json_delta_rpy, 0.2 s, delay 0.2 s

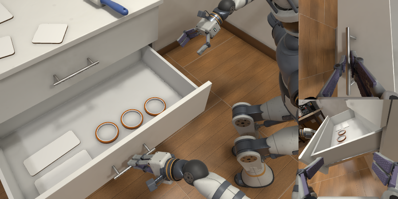R 409 -204 649, 61 64 -47, 56 -77 -32, 120. L 561 285 570, 76 -28 -59, 44 -45 78, 11. Camera 471 608 1355, 8 -60 -80, -99 -12 -1

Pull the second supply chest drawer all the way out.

{"left": {"position": {"x": -3.3, "y": 3.0, "z": 0.0}, "grip": 0.00}}
